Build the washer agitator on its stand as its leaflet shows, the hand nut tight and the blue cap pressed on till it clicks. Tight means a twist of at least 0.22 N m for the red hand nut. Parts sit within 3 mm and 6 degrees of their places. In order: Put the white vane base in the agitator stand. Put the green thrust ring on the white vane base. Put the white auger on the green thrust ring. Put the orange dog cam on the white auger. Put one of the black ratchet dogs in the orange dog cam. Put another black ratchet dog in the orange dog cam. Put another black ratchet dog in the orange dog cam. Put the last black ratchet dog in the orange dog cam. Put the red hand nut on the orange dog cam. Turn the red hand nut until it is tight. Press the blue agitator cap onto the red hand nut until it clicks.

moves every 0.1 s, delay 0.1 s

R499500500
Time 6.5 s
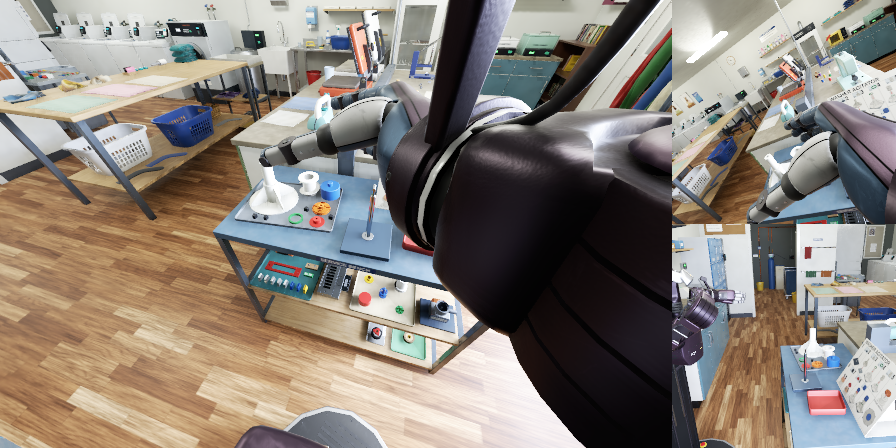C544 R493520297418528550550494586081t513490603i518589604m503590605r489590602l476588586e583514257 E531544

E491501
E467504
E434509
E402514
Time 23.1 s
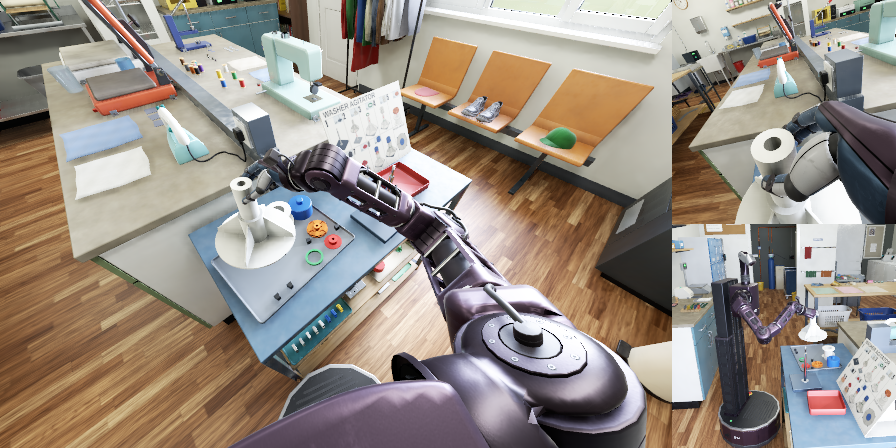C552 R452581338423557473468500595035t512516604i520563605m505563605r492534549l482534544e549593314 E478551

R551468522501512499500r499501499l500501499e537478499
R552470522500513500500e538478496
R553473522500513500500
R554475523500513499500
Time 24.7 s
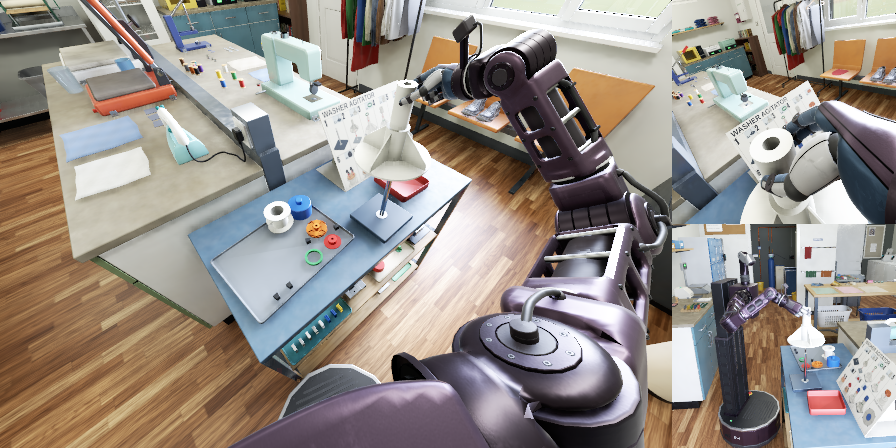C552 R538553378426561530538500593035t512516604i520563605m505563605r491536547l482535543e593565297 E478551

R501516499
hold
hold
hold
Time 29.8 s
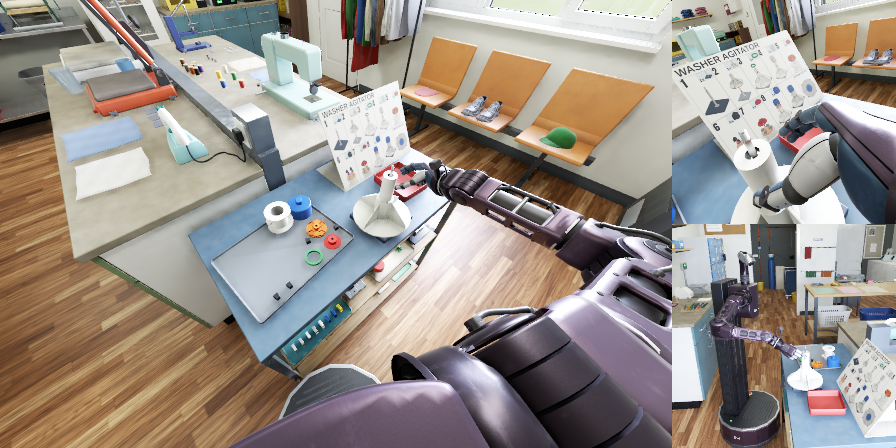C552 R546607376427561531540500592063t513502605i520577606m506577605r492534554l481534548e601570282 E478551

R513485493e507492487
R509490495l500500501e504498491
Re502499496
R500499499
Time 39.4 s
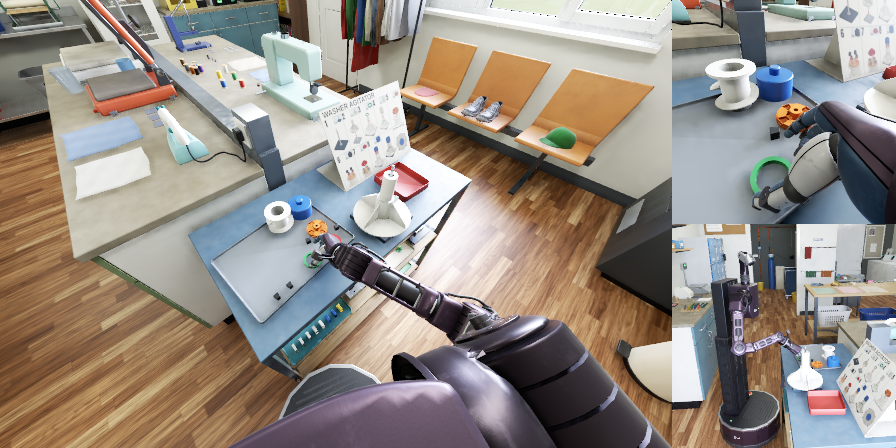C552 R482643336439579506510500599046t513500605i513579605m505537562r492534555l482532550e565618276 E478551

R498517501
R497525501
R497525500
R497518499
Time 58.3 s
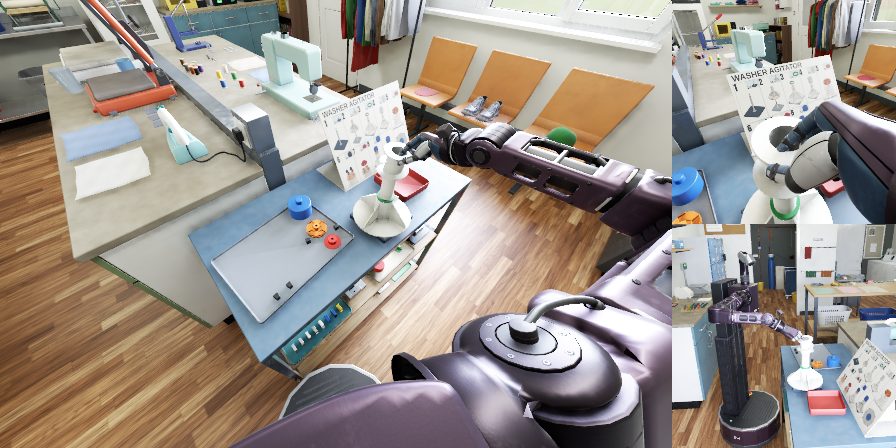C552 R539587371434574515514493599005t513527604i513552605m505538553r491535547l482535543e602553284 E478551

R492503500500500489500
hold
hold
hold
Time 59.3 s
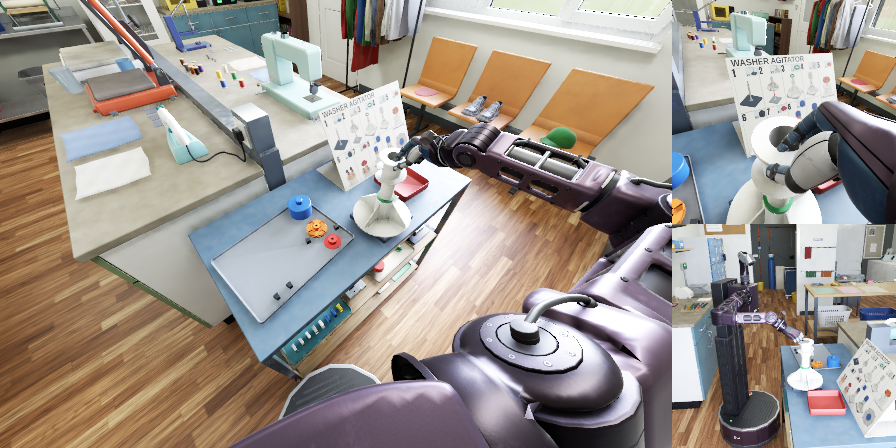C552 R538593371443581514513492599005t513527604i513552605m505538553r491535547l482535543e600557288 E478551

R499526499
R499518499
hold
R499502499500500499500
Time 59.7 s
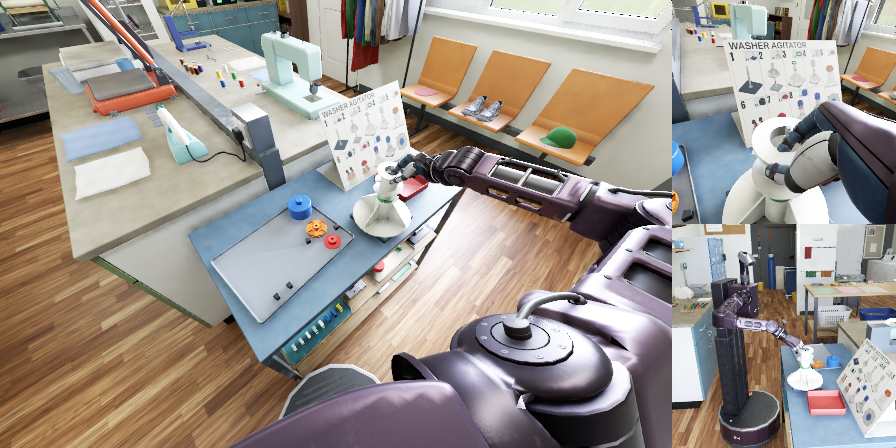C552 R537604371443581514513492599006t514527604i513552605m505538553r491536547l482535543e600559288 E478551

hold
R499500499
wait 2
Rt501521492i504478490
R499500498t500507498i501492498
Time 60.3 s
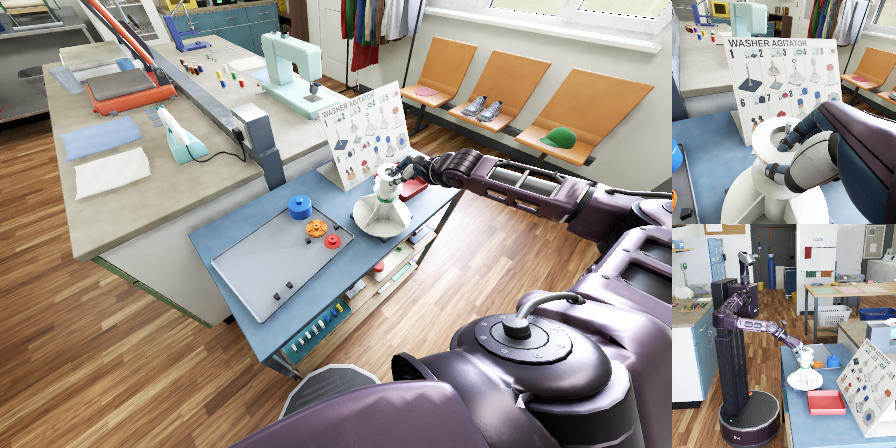C552 R538604371443581514513492599006t514527604i513552605m505538553r491536547l482535543e600560289 E478551

Rt500499500i500501500
R498499498t500497500i499503500
R499499498t500496500i499504500
Ri500502500
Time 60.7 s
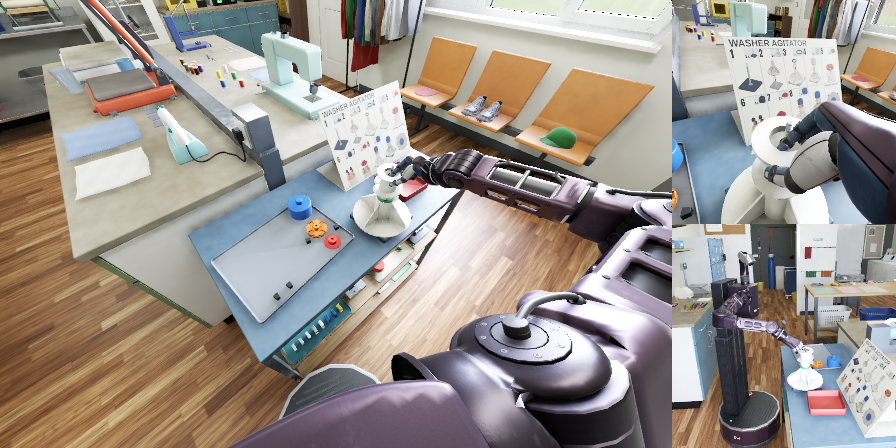C552 R537604371443581514513492599009t514525604i513554606m505538553r491536547l482535543e600559288 E478551

R499499501m500500501r500500501l500500501
R499499503m500499504l500500502
R499499504t499500500m500500505r500498505l501498503
R499499503m500500503r500499503l501498504
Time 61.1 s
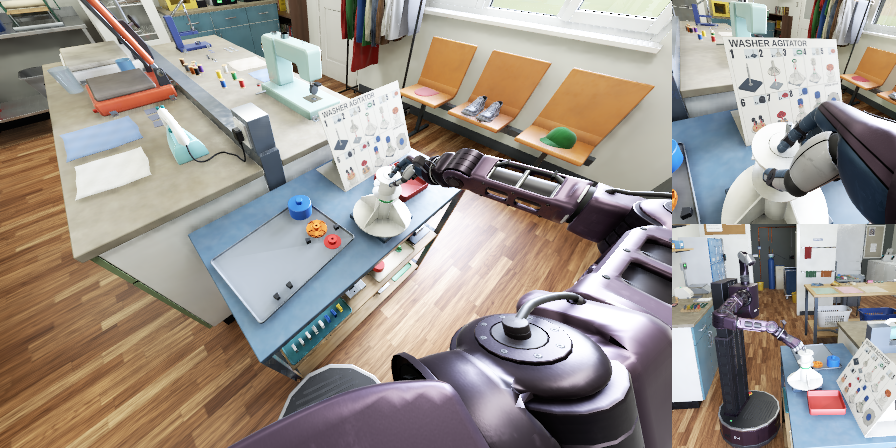C552 R538604371443581514513492599013t514522604i513556606m505537554r491536548l482535544e600560289 E478551

Rm500500502
R500498501i499503500m500500502r500500502l500500502
R505492500i499504500
R510486500i499505500m500500502l500500501
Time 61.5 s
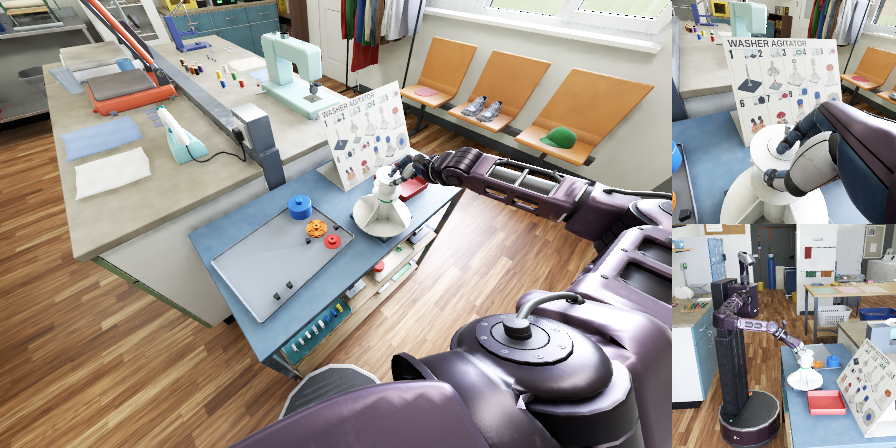C552 R538604372443581514513492599011t513522604i513553605m505537558r491534552l482533547e599560289 E478551

R511484499m500500502r500500502l500500501
R510486498i500501500m500500503l500500501
R505491499i500499500m500500502l500500501
Rr500500501l501500501
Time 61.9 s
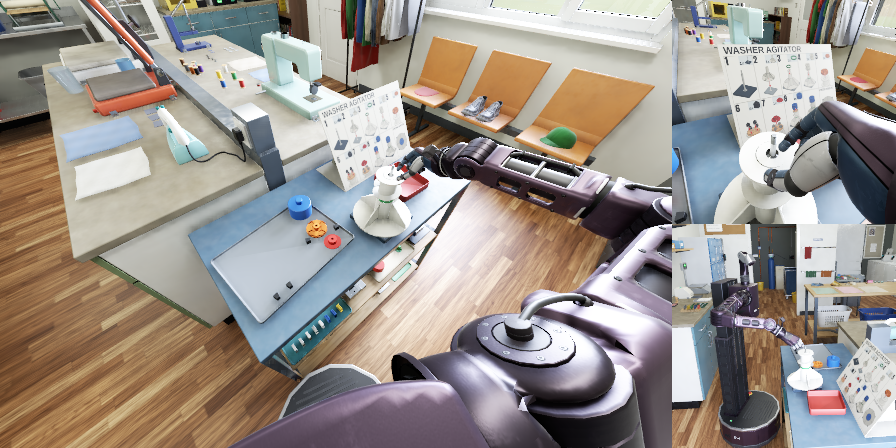C552 R542598372443581514513492599013t513522604i512558605m506537561r491534554l482533549e601556287 E478551

Rm500500501
R499500499
hold
R493496498t500493500i500507500
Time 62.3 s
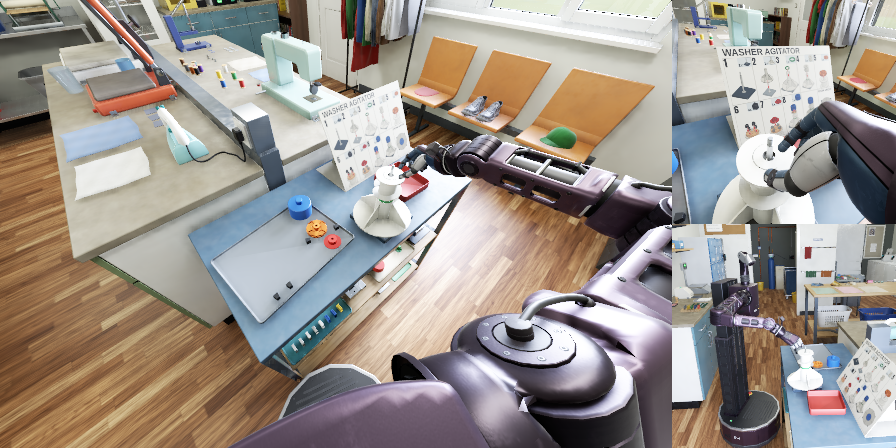C552 R543598372443581514513492599013t513522604i512557605m506537562r492534555l482533550e601556286 E478551

R482489497499500500500
R464489496498499500500
R446498494498498501500
R436511494498498501500e477527529
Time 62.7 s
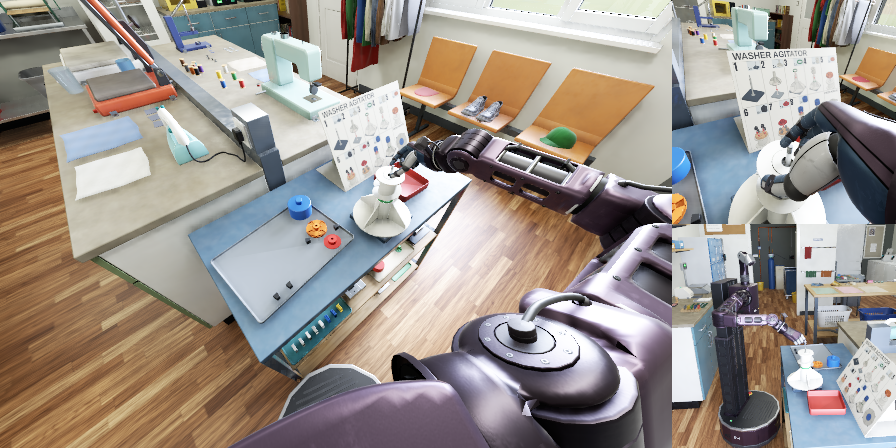C552 R533595371443581512512494599023t513515604i512564605m506537562r492534555l482533550e600558289 E478551

R435523494498499500500e471533530
R440533494498499500500e468536527
R446543494498499500500e467538521
R452549495498499501500
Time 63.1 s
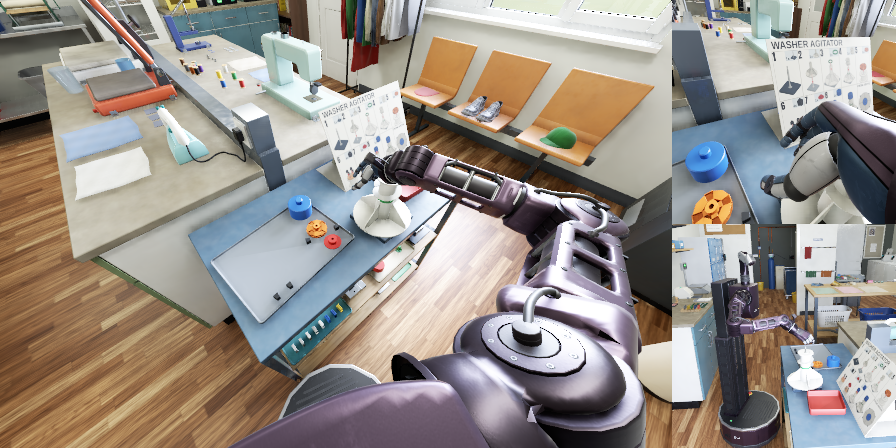C552 R509605368442581509510497599023t513515604i512564605m506537562r492534555l482533550e589571300 E478551

R456554495
R460555495499499500500
R462556495499499500500
R469549496
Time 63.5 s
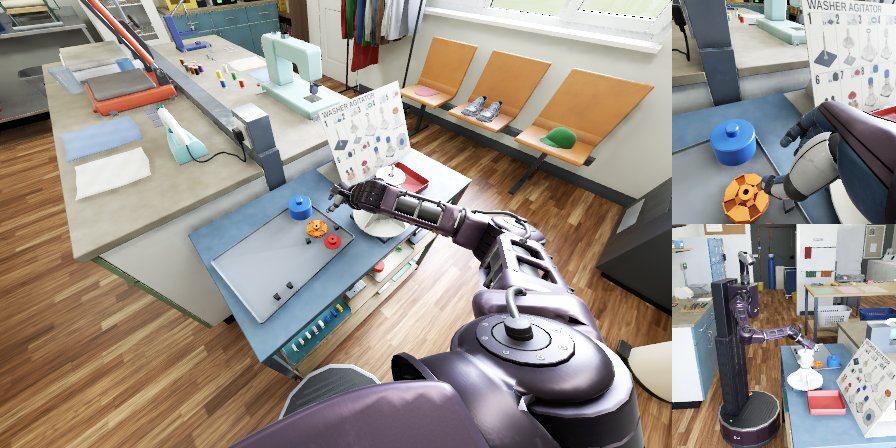C552 R492627367442581506509499600023t513515604i512564605m506537562r492534555l482533550e575587305 E478551

R479540497
R490526499
hold
R499502499
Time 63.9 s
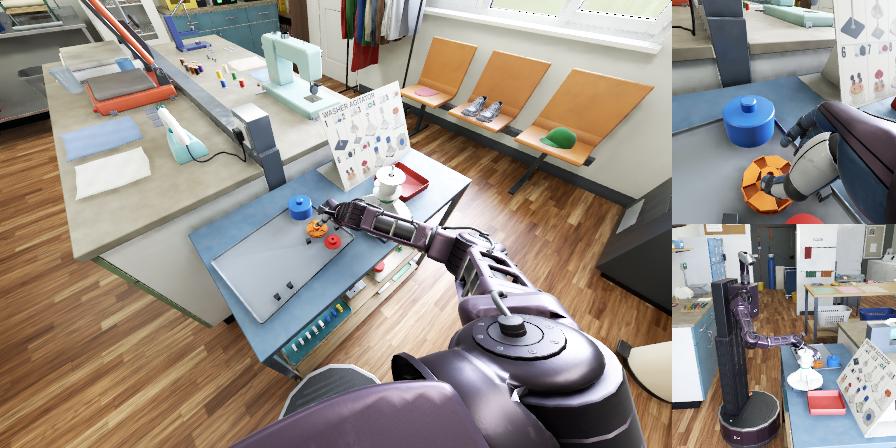C552 R484641366441581505508500600023t513515604i512564605m506537562r492534555l482533550e565597304 E478551

hold
hold
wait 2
R501500500e502496503
Re502496502
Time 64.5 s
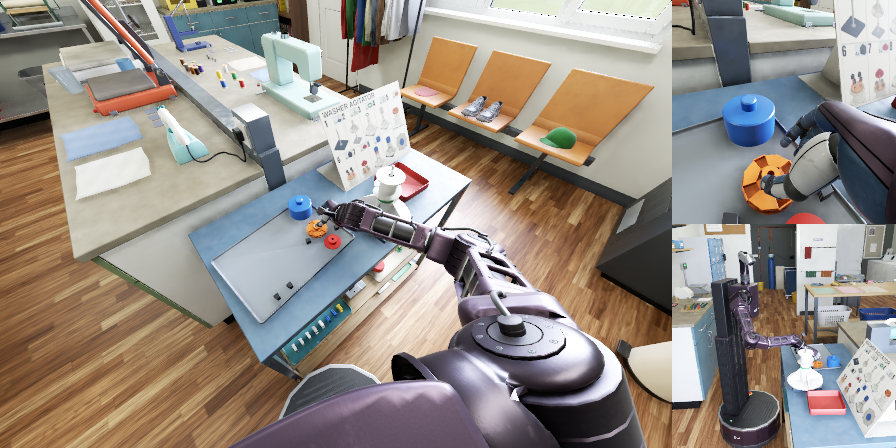C552 R484641366441581505509500600023t513515604i512564605m506537562r492534555l482533550e565598304 E478551

hold
hold
hold
R497510498
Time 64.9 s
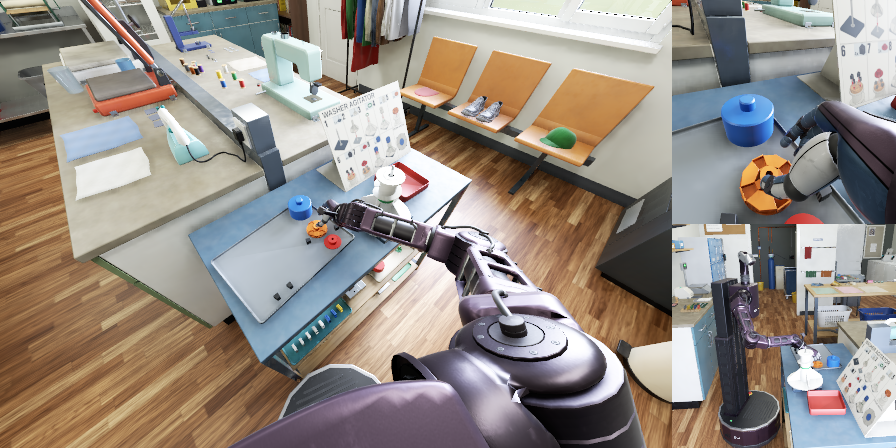C552 R484641366441581506509499600023t513515604i512564605m506537562r492534555l482533550e565597305 E478551

R495520498
R494523498
R495519499
R497512499500501500500
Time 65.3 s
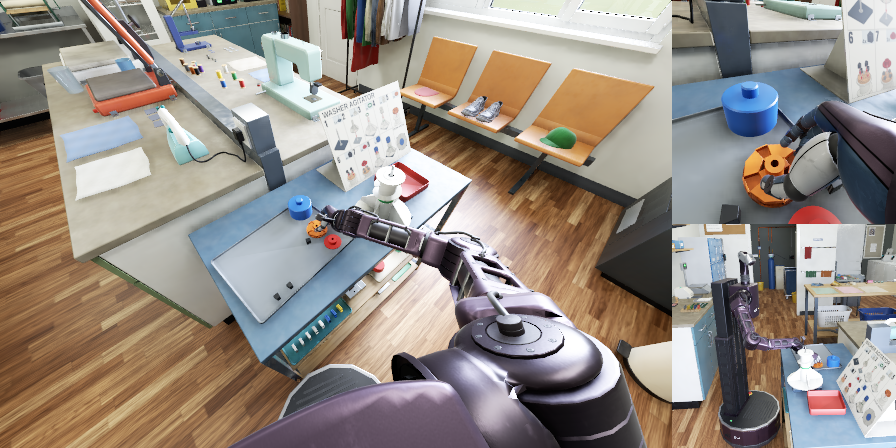C552 R483648366441581505509500600023t513515604i512564605m506537562r492534555l482533550e563600304 E478551

hold
hold
R500501500t499505500i500495500
hold
R500502500i500495500
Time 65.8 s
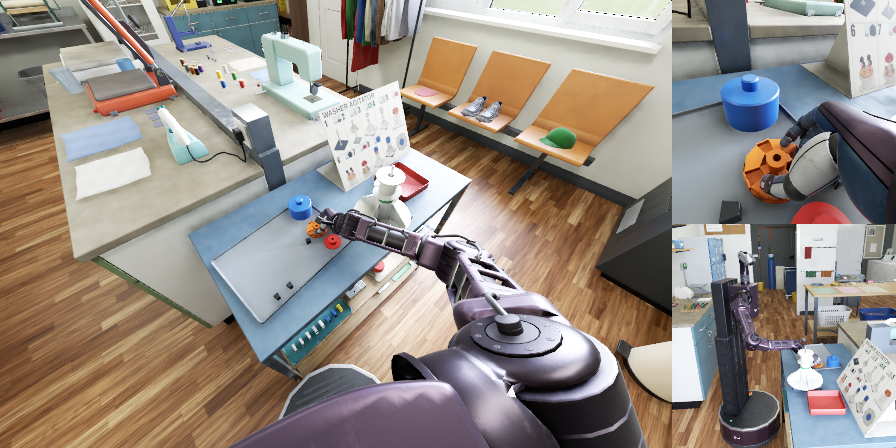C552 R482650366441581506509500600022t513515604i513564605m506537562r492534555l482533550e561602303 E478551

Rt499504500i500495500
Rt499504500i500495500
Ri500495500
Rt499504500i500494500
Rt499504500i500494500
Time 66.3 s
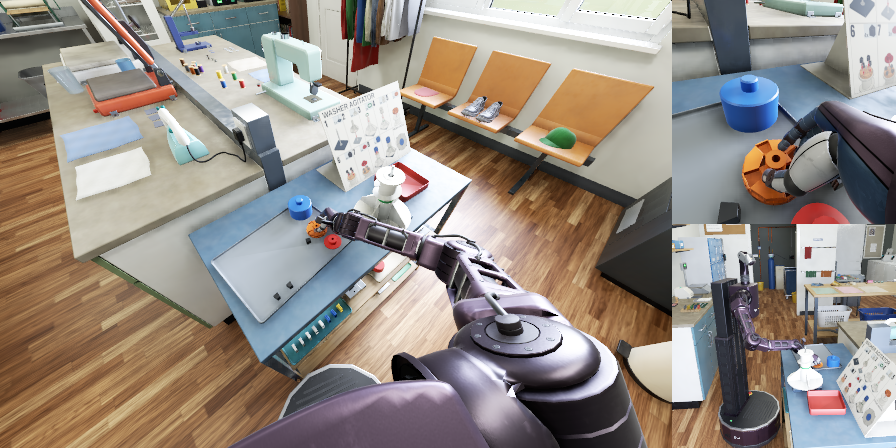C552 R483650366441581506509499600014t514521604i513558606m506537562r492534555l482533550e561602303 E478551

R499502499t499504500i500493500
R499500499t499499500i500493500
R499493499t499504499i500494498
R500481499t500509497i501491496m500500498r500500499l500500499
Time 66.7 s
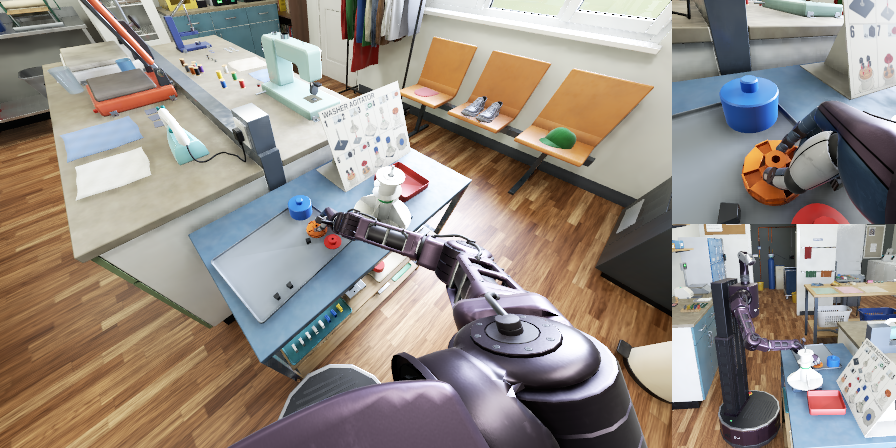C552 R482650366441581506509499600010t513522605i513554607m506537562r492534555l482533550e561602303 E478551

R504462501t501514496i502491496m500500497r500500498l500500498
R510448502t501509498i501495498e520473511
R521439504t501507499m500500497r500500498l500500498e527465510
R530438506t501507498i501493498r500500498l501500498e532461506
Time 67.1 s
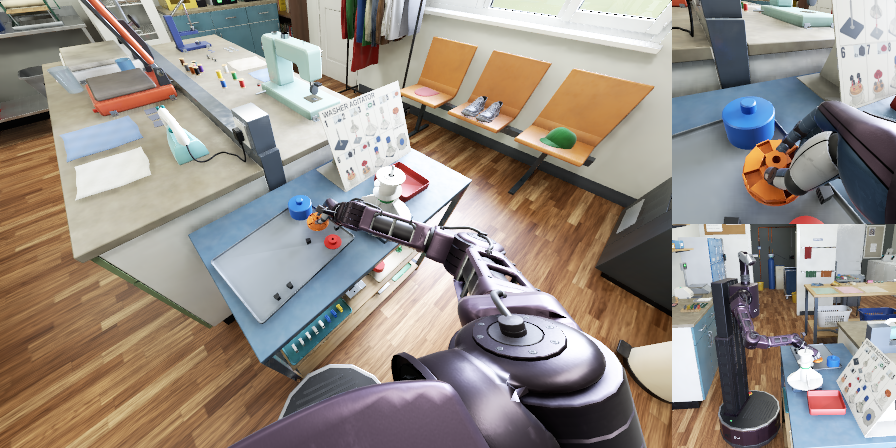C552 R485637367441581506510499600009t513523604i513553605m506537560r492534553l482533548e566596305 E478551

R539438508500500500500t501508498i501491498m500500497r500500498e535458501
R544442509t501510497i501490497r500500498l501501498
R550446511499501500500t501511497i502489497m500500497r500500498l500500498
R554450512t501512497i502488496r500500498l500500498
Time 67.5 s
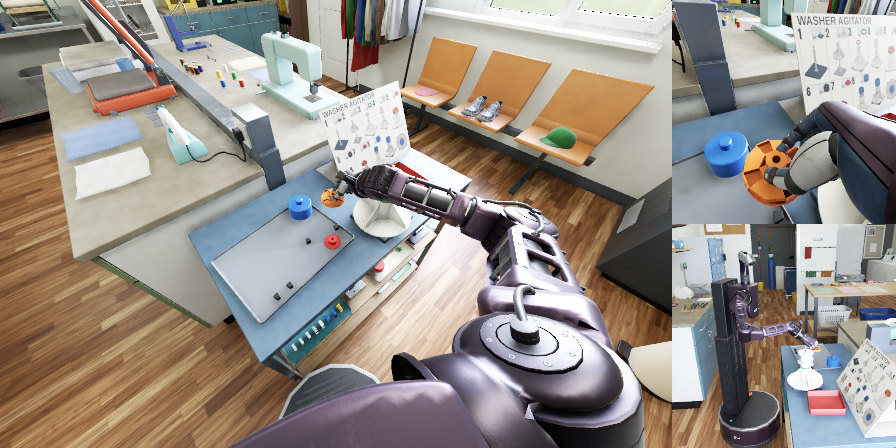C552 R499613370442581506510499599009t513524604i513553605m506537557r492534551l483533546e579580306 E478551

R558455513500501500500m500500498r500500498l500500498
R560458513t501508498i501492498m500500498r500501498l500501499
R560463513500501500500t500505499i500495499
R556471512500501500500m500500501r500501500l500501501
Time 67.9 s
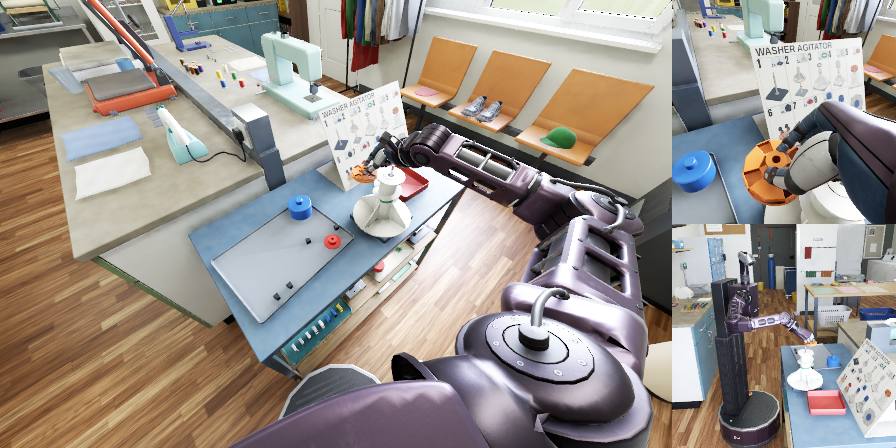C552 R522595375442581507512500599009t513524604i513553605m506537554r492534548l482533544e591566299 E478551

R540491509r500500501
R521512504m500500502
R506516501
hold
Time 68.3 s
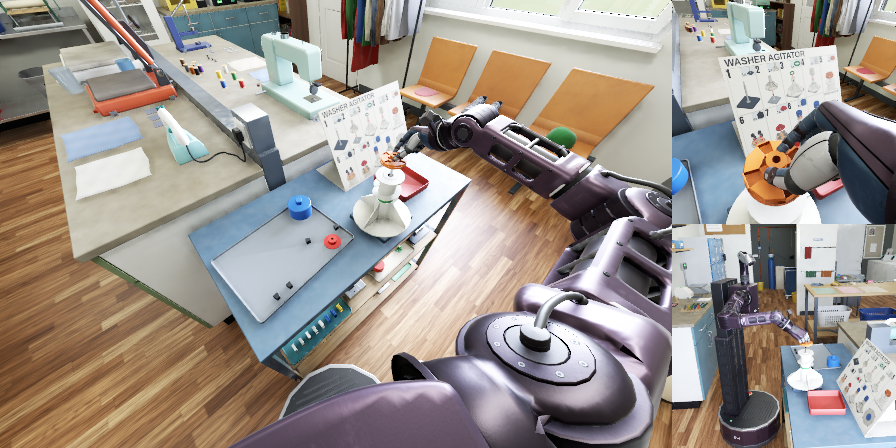C552 R539590379441581507512500599010t513523604i513554606m506537555r492535549l482534544e596561295 E478551

hold
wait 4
R498500499
hold
R498499499
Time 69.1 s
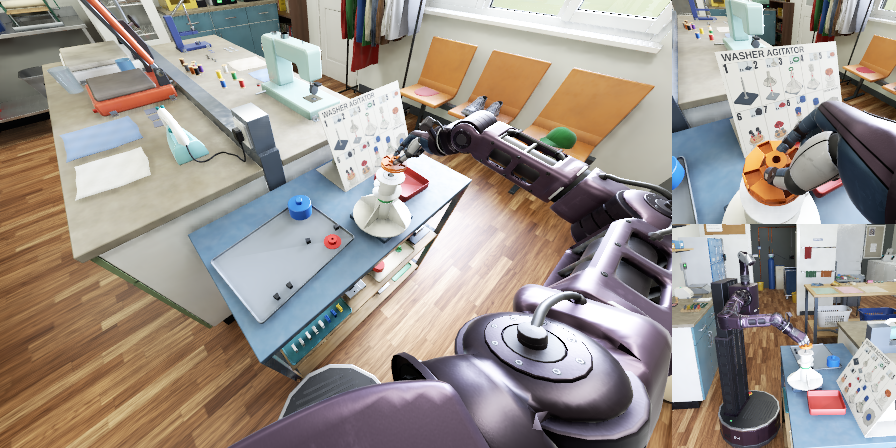C552 R539593379442581507512500599010t513523604i513553606m506537555r492535549l482534544e596562294 E478551

hold
hold
R499500499500499500500
R499501500500497500500
R499503500
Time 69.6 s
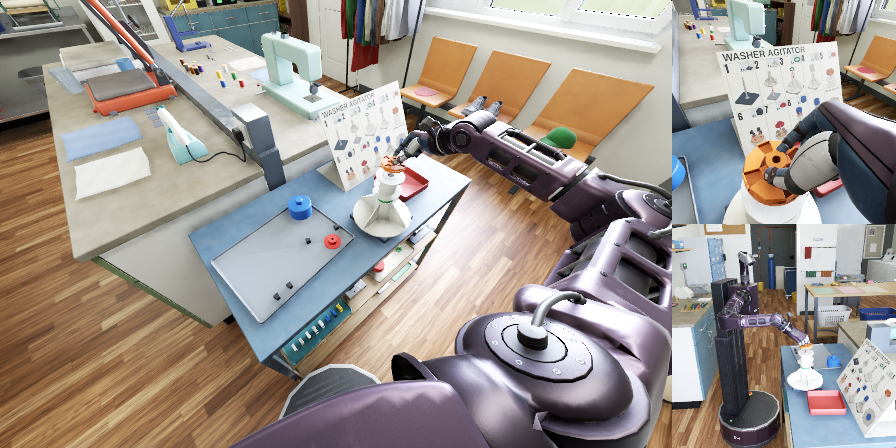C552 R539593379441581507511500599010t513523604i513553606m506537555r492535549l482534544e596562294 E478551

R499505499
hold
hold
hold
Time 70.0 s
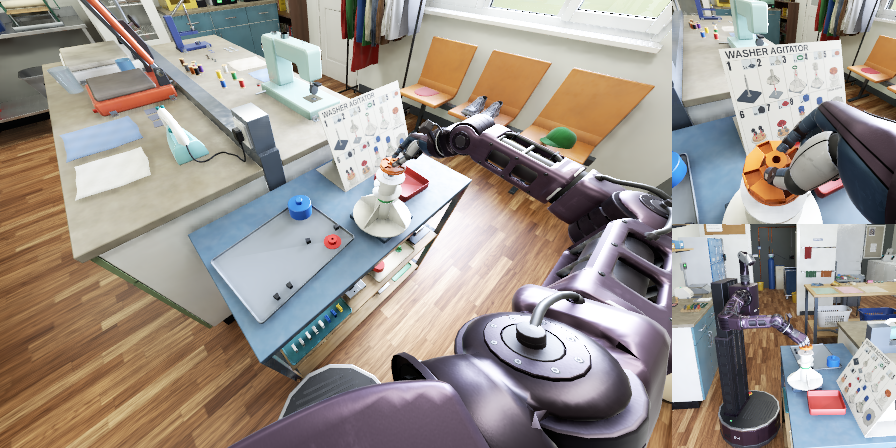C552 R539594379441581506510500600010t513523604i513553606m506537555r492535549l482534544e596562294 E478551

R499508499
R499516499
R499517500
R500513500
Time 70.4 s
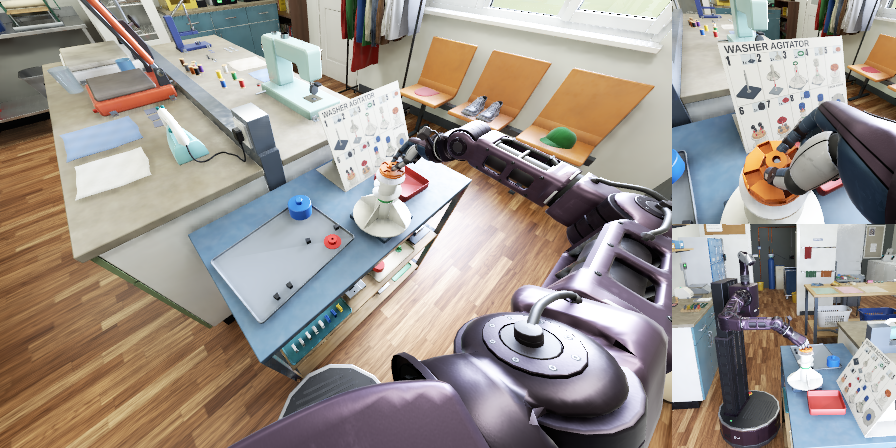C552 R539598379441581506510500600010t513523604i513553606m506537555r492535549l482534544e596563294 E478551

R499507499
hold
R499500499
hold
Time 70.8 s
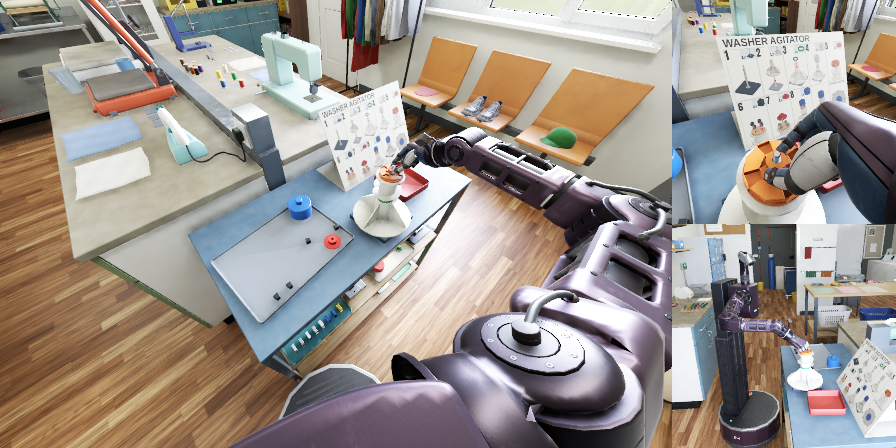C552 R539601379441581506510500600010t513523604i513553606m506537555r492535549l482534544e595564294 E478551

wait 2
R499500499t501504499i501496499r500500501l500500501
Rt500502500i500499500r500500501l500500501
Rt500499500i500501500r500500499l500500499
R499499499t500497500i500503500r500500499l500500499
R499493499t500495500i500505500
R499487499t500493500i500509500m500499503r500499502l501499502
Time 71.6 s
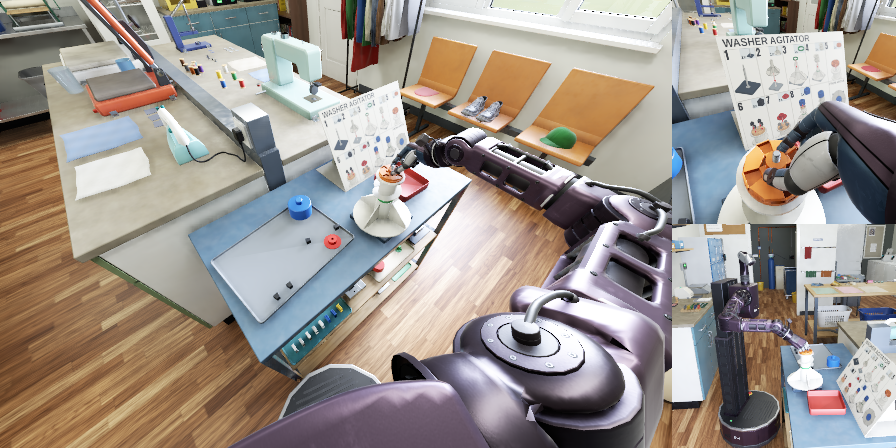C552 R539601379441581506510500600012t513522605i513555606m506537555r492535549l482534544e595564294 E478551

R499484499t500497500i500506500m500500504r500498503l501498503
R499485499i500503500m499500505r500499505
R499491499m499500504l500499502
Ri500499500r500501503
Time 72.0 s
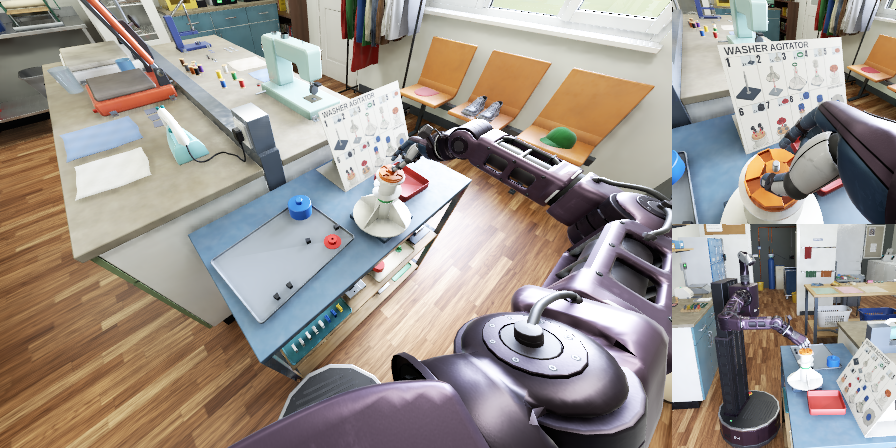C552 R539596379441581506510500600020t513517605i513562606m506537559r492533552l482532547e596563294 E478551

Rl500500501
Rl500500501
Rl500500501
R493495495500495498500t500505500i500494500l500501502
R482488488500487496500
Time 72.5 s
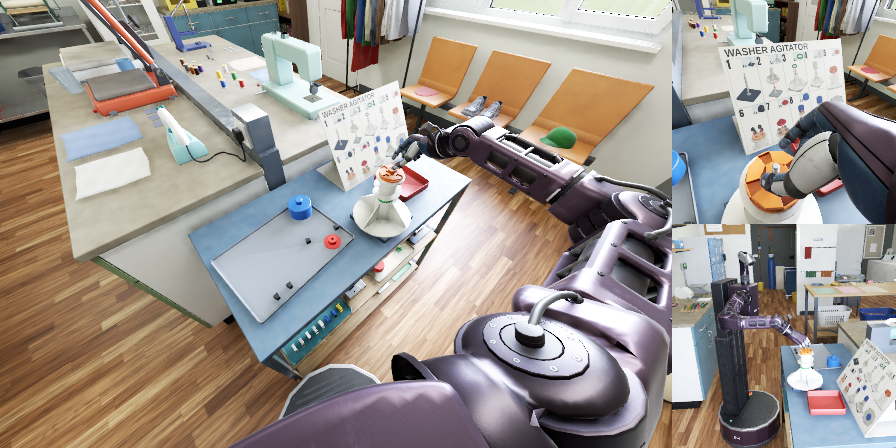C552 R539595379441581506510500600019t513517605i513562606m505536562r492534555l482532549e596562294 E478551

R469488479501476493500t499502500i500497500
R457497470501467491500t500505499i501493498l500500499
R450506464502461490500t500502500i500499500l501500500e486509515
R447512461504458489500t500501500e482511518
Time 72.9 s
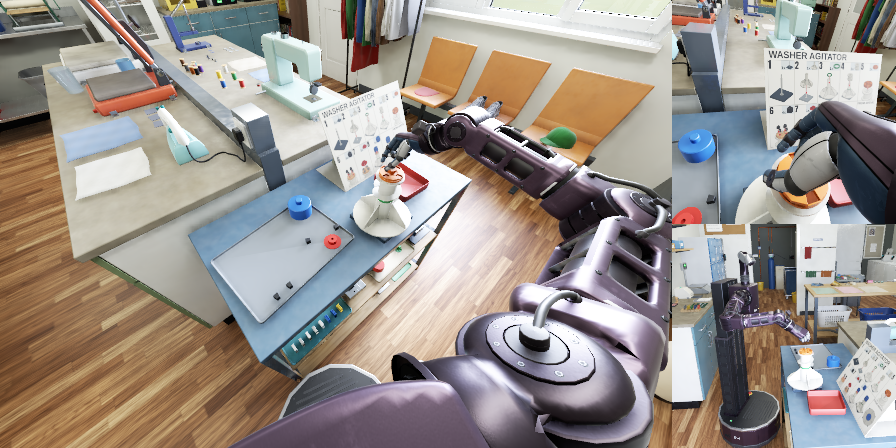C552 R529592372449586491481499598012t513522604i513556605m505536562r492534555l482533550e593563297 E478551

R446516461506457490500i499502500e478514520
R447521461507458491500e475515521
R447525460508458492500e471519521
R447528459509458493500e467522520
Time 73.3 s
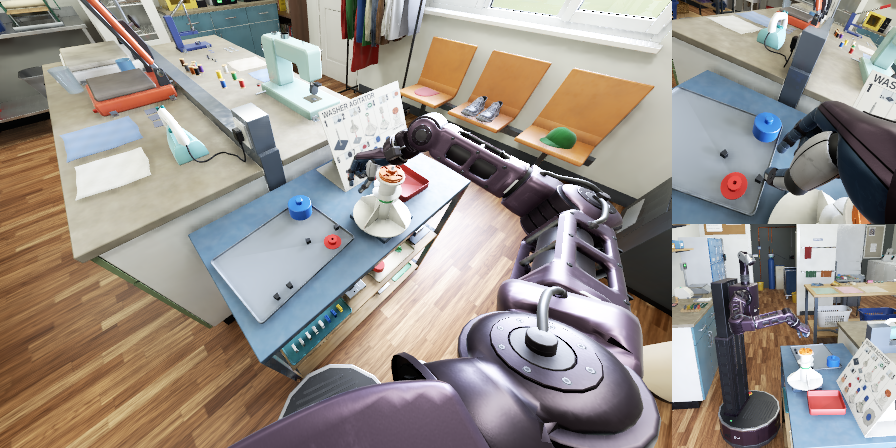C552 R509599356473593474430499571011t513523604i513556605m505536562r492534555l483533550e585569305 E478551

R447532459510458495500e463523519
R448533458511458496500
R449534458511459498500
R449533459511459500500
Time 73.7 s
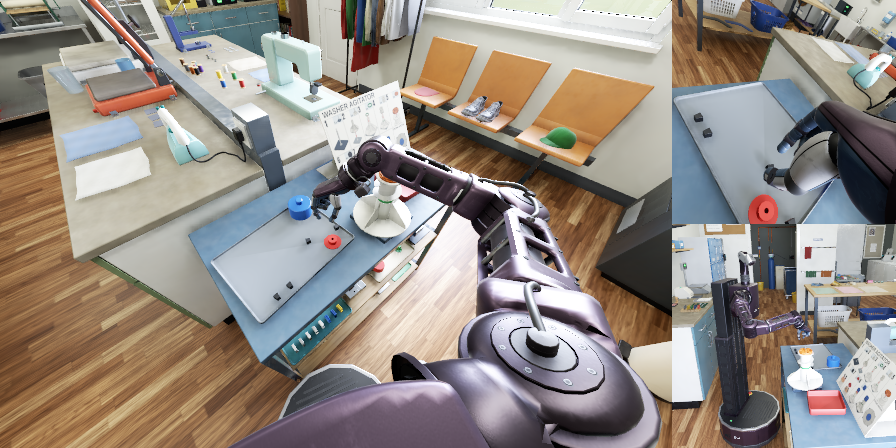C552 R488612340495598478402500520011t513523604i513556605m505536562r492534555l483533550e570578313 E478551

R450534459511459502500
R450534458512459503500
R451536457511459504500
R454536459510460506500
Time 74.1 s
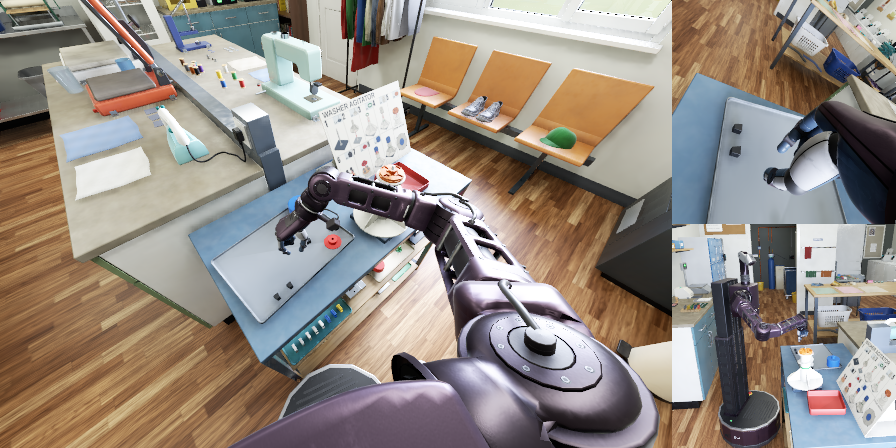C552 R469626324502600494407500464011t513523604i513556605m505536562r492534555l483533550e551587317 E478551

R465535465507468506500
R480532474505479504500
R493524484503490502500
R499512493501496501500
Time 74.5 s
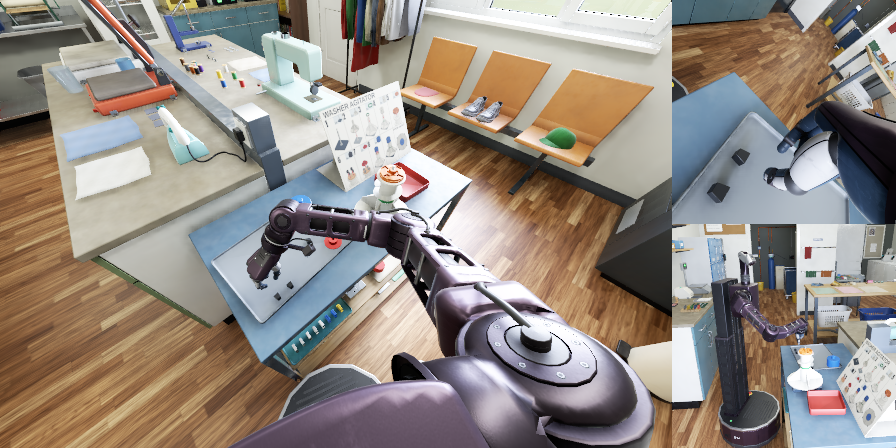C552 R455640310496600504432500427011t513523604i513556605m505536562r492534555l483533550e535595315 E478551

hold
hold
hold
hold
hold
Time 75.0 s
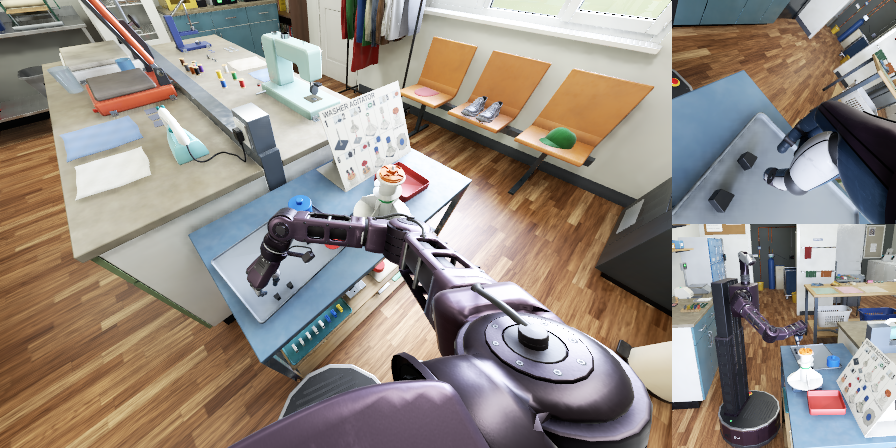C552 R454643309495600504434500424011t513523604i513556605m505536562r492534555l483533550e534597314 E478551

R500500499
hold
R500500499
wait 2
R503508497500501500500
R506517495500502500500e509505496
R507521494500502500500
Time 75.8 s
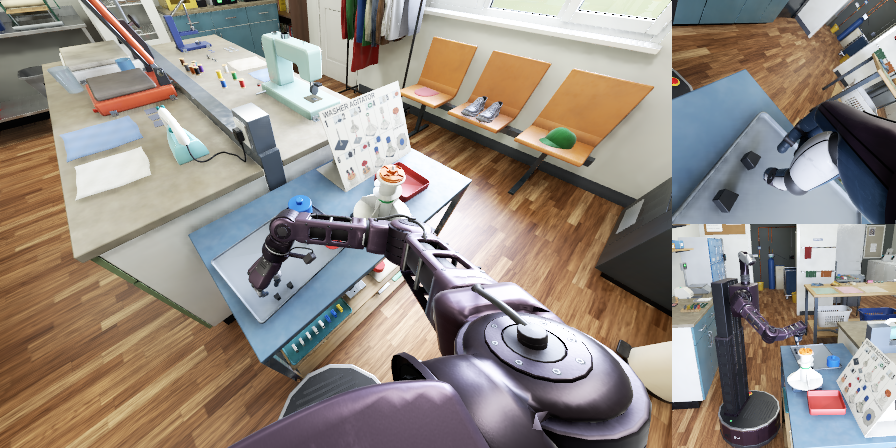C552 R455645308495600504434500425011t513523604i513556605m505536562r492534555l483533550e535597313 E478551

R506519494
R504511496501501500500
R501504498
hold
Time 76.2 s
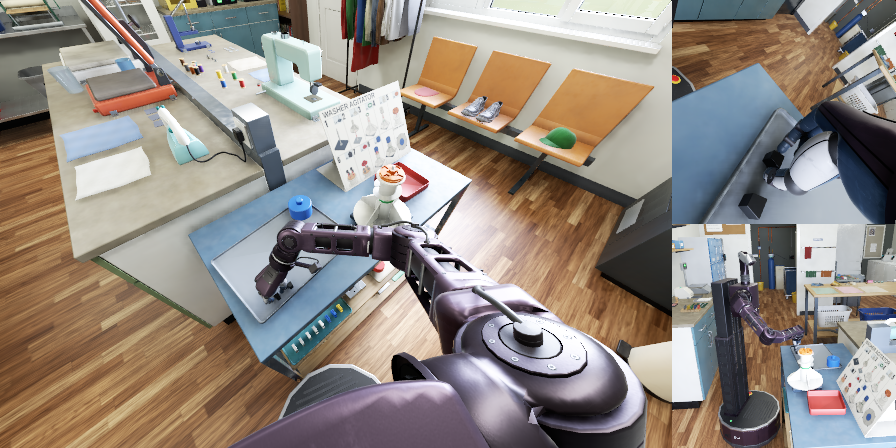C552 R457651307495600505432500426011t513523604i513556605m505536562r492534555l483533550e537600311 E478551

hold
Rt499505500i500496500
R499500498
Rt500505500i500496500
Rt500505500i500496500
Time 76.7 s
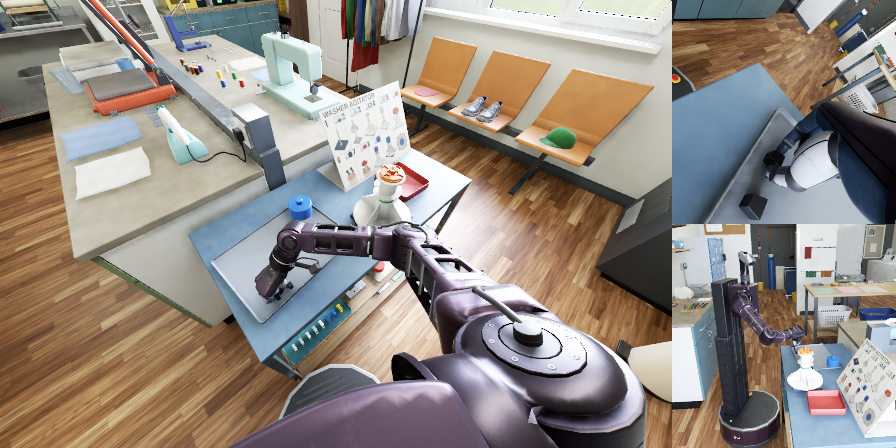C552 R457652307495600505432500426005t512527605i513553605m505536562r492534555l483533550e537600311 E478551

Rt500503500i500496500
Rt501503499i501497499
Rt501506498i501494498m500500498r500500498l500500498
Rm500500497
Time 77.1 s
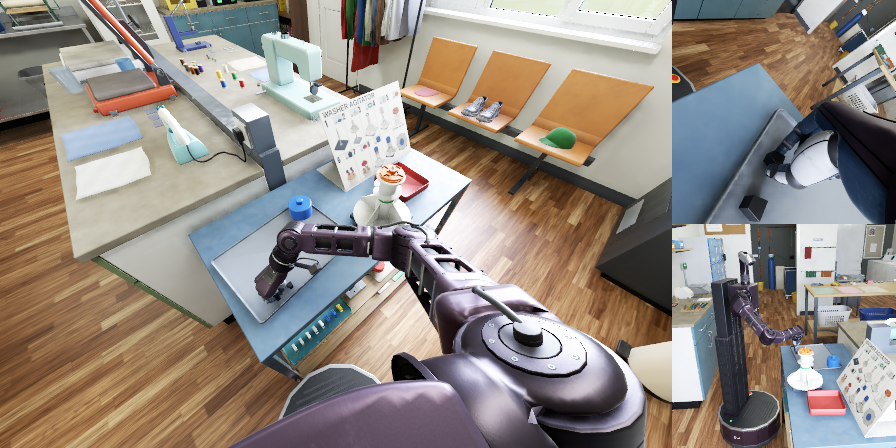C552 R457651307495600505432500426004t513528605i513551605m505536562r492534555l483533550e537600311 E478551

Rt501508498i501493498r500500497l500500498
Rm500500497l500500498
Rt500508498i501492498r500500498l500500498
Rm500500497r500500498l500500498
R499498499r499500498l500500498
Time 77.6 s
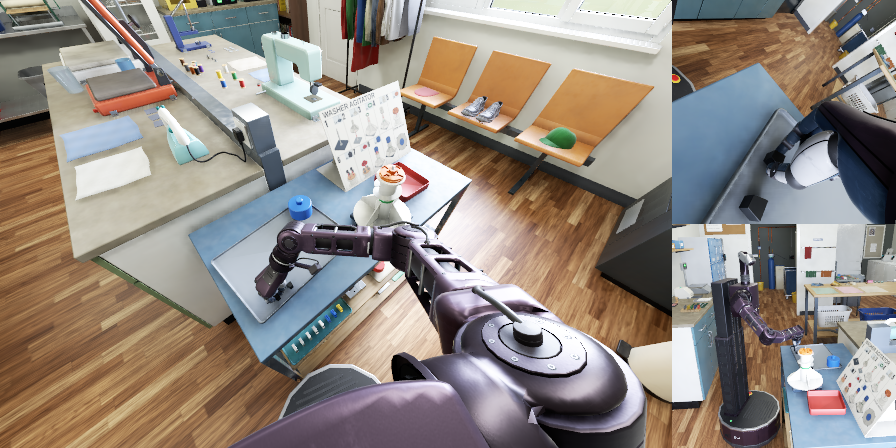C552 R457652307495600505432500426003t513529605i513551605m505537558r492534552l482533547e537600311 E478551

R499491499t501509498m500500498r499500498
R501482500
R507468506500504500500
R515458514500509501500m500501499r500501499l500501499
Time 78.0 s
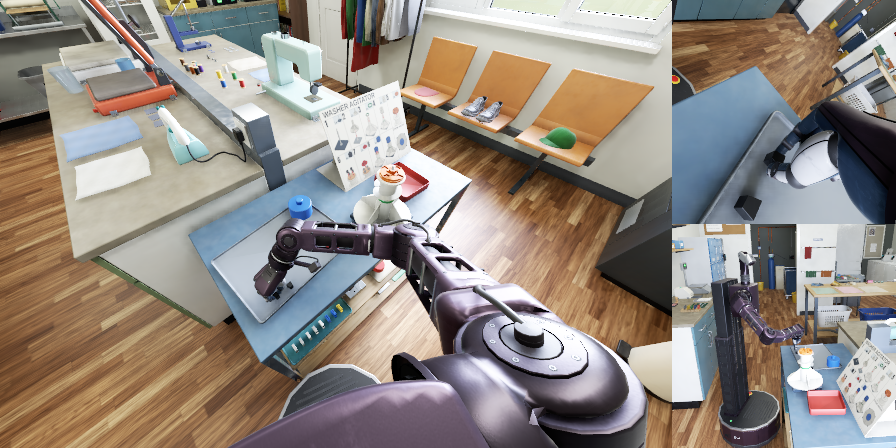C552 R457648307495600505432500426002t512529605i513551606m505537555r491534549l482533545e538598312 E478551

R529457526501516502500
R541463535502523502500
R548467541502527502500
R549469543503527502500
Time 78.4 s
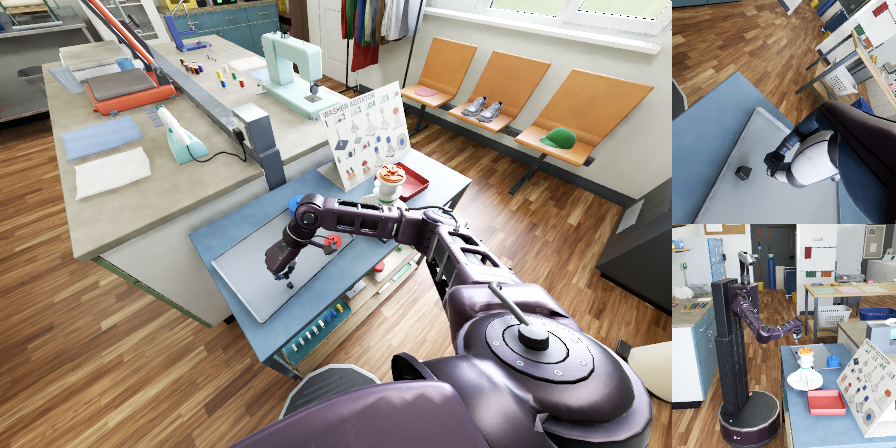C552 R468632316494600508419500442003t512529605i513551606m505538555r491535549l482534544e552591315 E478551

R548470543503527502500
R547470543503527501500
R547470543503527501500
R547469542504526501500e534472487
